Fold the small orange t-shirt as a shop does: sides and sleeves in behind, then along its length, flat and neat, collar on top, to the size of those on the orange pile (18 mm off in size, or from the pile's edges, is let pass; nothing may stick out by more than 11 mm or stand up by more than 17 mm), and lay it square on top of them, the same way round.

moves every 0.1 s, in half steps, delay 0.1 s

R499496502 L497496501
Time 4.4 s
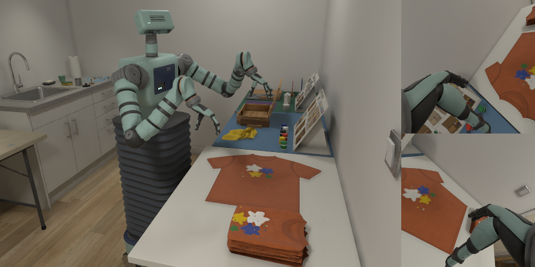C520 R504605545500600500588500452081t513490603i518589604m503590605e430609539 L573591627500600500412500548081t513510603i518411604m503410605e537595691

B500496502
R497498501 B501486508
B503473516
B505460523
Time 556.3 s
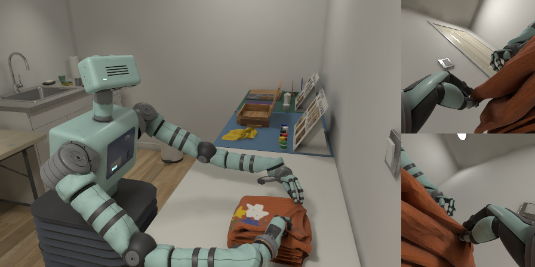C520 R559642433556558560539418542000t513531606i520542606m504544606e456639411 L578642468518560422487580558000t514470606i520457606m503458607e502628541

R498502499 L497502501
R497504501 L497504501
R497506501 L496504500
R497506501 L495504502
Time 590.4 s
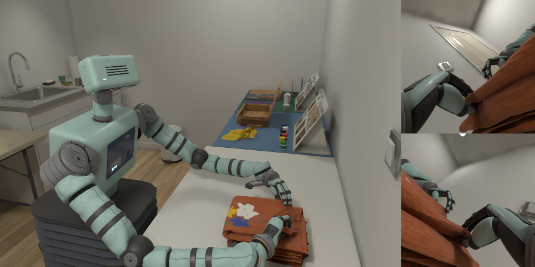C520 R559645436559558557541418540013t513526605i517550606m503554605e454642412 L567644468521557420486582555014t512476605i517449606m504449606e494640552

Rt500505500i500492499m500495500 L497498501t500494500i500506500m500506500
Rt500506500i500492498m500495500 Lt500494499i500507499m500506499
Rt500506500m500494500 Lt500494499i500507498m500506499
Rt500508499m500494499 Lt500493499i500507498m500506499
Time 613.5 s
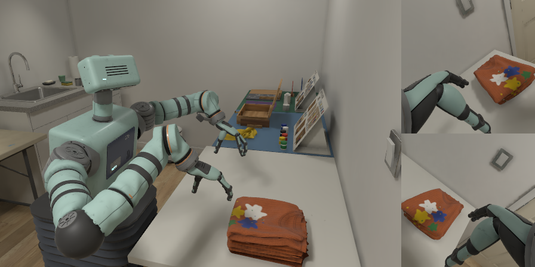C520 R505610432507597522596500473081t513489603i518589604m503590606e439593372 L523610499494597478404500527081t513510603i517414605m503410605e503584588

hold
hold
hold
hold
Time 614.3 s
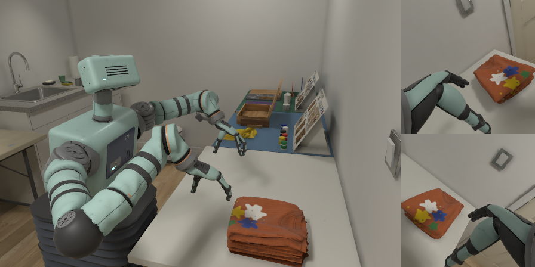C520 R505610432506597522596500473081t513489603i518589604m503590606e439593372 L523610499494597478404500527081t513510603i517414605m503410605e503583588

hold
hold
hold
hold
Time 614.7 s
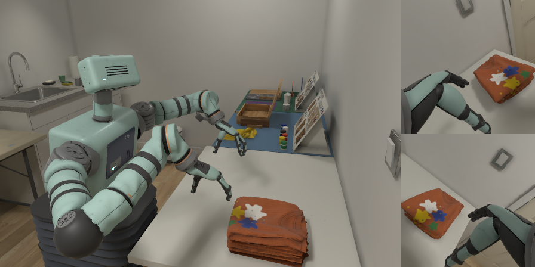C520 R505610432506597522596500473081t513489603i518589604m503590606e439593372 L523610499494597478404500527081t513510603i517414605m503410605e503583588

done
